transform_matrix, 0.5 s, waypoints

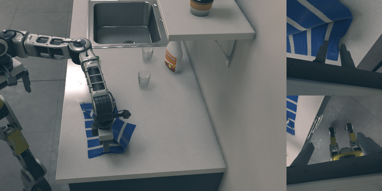R 339 41 1182, 0 0 -100, 0 -100 0, 110. L 562 226 946, 0 0 -100, 77 -64 0, 30. Camera 1107 -290 1915, -43 58 -69, 78 63 4
right matrix: 1.000 -0.001 -0.001 0.339 -0.001 -1.000 0.001 0.041 -0.001 -0.001 -1.000 1.182; gripper: 0.110
left matrix: 0.637 0.771 0.003 0.562 0.771 -0.637 0.001 0.226 0.003 0.002 -1.000 0.946; gripper: 0.030

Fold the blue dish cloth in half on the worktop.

left matrix: 0.841 0.541 -0.003 0.547 0.541 -0.841 0.001 0.316 -0.002 -0.002 -1.000 0.969; gripper: 0.031
